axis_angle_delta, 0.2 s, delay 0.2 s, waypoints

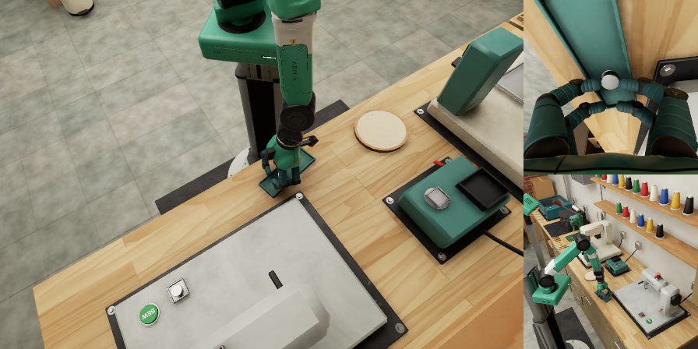R 439 177 16, 16 -18 -97, 77 64 1, 21, tips 18 -19 131, 18 18 131, -18 15 131, -18 -15 131. Camera 823 284 747, -46 -18 -87, -23 97 -8

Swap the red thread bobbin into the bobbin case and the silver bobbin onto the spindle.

position: 0.0 0.0 0.0; rotation: -0.62 0.79 0.04 0.5; gripper: 0.4; thumb: 0.0 0.4 -0.2; index: 0.0 -0.8 -0.3; middle: 0.0 -0.5 -0.3; ring: 0.0 0.5 -0.3
